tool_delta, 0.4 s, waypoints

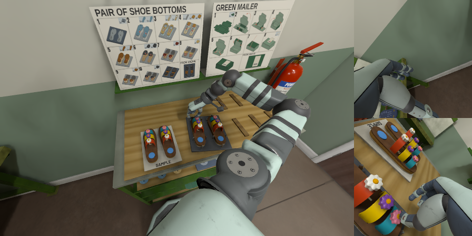R 91 488 434, -1 100 2, -100 -1 -8, 15, tips 11 21 103, 13 61 105, 5 37 63, -8 34 56. L -530 349 -13, 0 100 0, 66 0 -75, 81, tips 13 10 103, 18 -89 104, 3 -89 105, -11 -90 102. Base. Head -41 49. Camera 1455, 0 76 65, 100 0 0

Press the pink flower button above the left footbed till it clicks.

R502498515500502500507t504493503i500500500m500500500r500500500 L501499500500500500500 B500500500
